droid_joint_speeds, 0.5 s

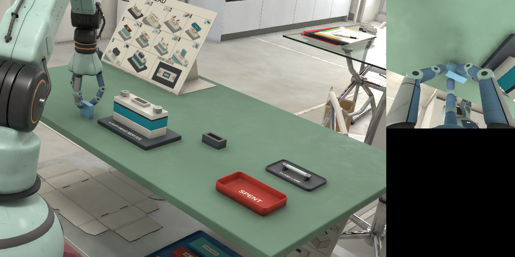R joints -41 39 86 -9 47 137, 408 374 23, 0 0 -100, -1 -100 0, 27, tips 0 -21 147, 19 11 147, -19 11 147. Torso joints 230. Base. Camera -503 -867 629, 68 61 -40, 70 -71 10

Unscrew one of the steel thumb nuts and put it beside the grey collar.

[0.25, -0.41, 0.20, 0.08, 0.19, 0.49, 0.73, 0.000, -0.012, 0.000, 0.007, 0.006, 0.000, -0.010, 0.007, 0.000, 0.000, 0.000, 0.000, 0.000]
